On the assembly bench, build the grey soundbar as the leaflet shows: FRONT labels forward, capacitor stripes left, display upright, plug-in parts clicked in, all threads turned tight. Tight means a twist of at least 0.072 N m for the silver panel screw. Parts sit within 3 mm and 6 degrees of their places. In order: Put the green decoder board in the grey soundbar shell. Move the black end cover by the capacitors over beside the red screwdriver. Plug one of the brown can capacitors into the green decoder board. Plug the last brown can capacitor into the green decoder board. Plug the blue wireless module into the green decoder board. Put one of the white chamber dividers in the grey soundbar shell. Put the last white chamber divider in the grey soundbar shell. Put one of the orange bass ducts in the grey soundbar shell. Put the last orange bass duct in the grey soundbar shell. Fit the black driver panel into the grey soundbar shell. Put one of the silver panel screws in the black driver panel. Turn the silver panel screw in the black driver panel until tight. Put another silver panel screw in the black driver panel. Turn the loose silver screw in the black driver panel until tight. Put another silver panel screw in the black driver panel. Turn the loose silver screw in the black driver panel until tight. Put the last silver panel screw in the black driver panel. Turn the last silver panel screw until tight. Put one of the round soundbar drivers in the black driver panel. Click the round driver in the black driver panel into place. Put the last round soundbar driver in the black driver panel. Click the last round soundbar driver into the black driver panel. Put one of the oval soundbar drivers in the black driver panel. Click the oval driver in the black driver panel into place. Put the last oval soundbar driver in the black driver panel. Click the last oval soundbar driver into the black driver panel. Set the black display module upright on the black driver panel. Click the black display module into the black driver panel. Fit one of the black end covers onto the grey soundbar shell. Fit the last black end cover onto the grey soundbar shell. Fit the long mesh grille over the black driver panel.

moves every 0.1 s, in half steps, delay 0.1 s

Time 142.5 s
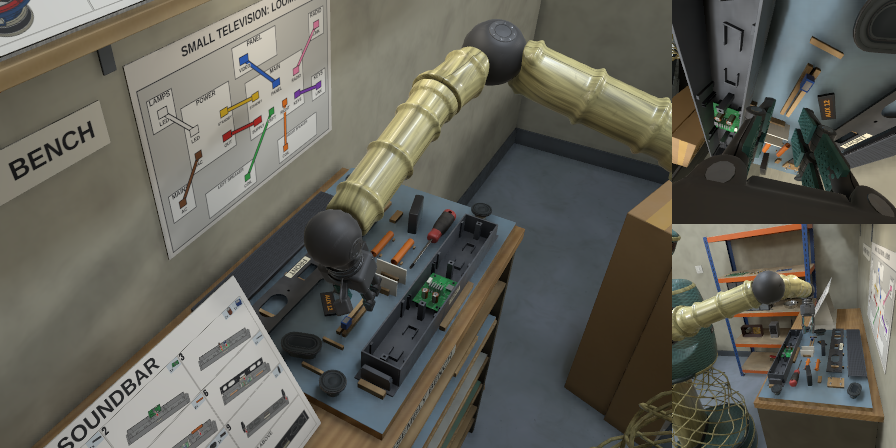C539 R506699451523589539413501550033e569615514

R489520497
R499514498
hold
R500500500
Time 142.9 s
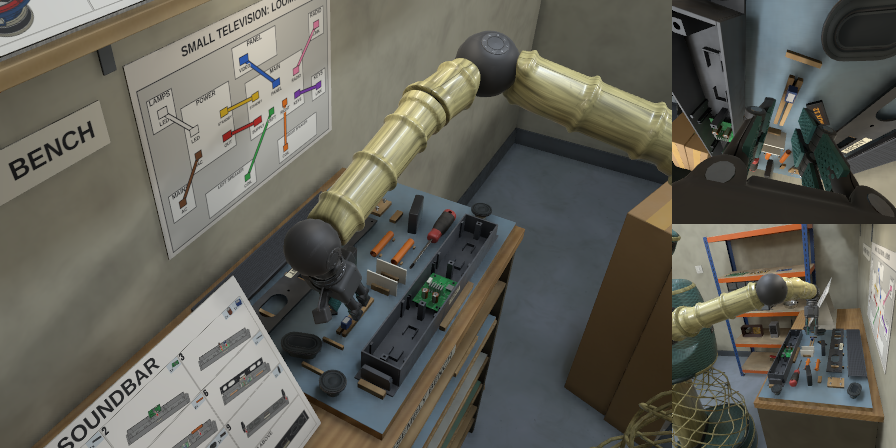C539 R504703451525589538416500554033e568617513

hold
R500500500
hold
hold
R500516500500502500488
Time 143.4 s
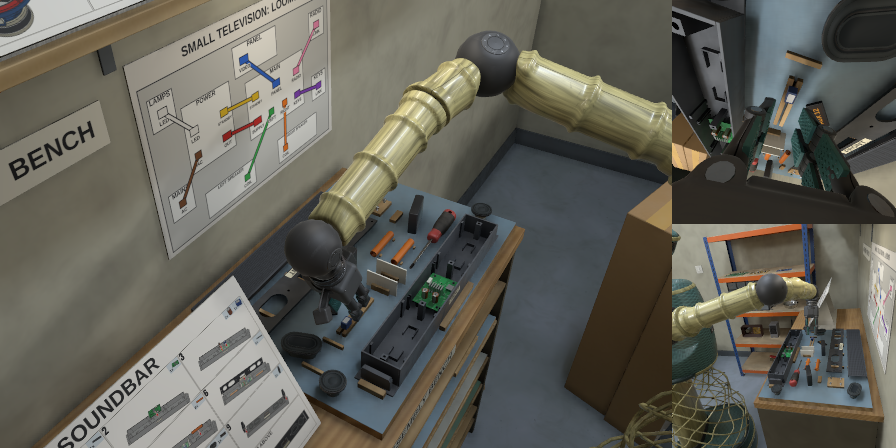C539 R504703451525589538416500554033e568617513

R499530503500502500487
R499532503
R500522500
hold
